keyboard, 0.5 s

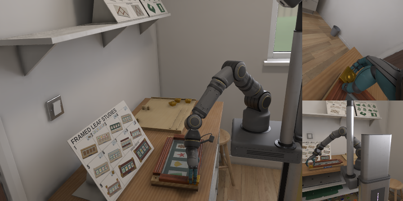R 124 648 801, 0 100 0, -26 1 -97, 41, tips 13 14 105, 18 67 105, 4 67 105. Base. Camera 702, -3 36 93, 100 7 0

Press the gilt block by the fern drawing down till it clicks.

> r3 thumb -1 -12 2 index 1 8 1 middle 0 6 1
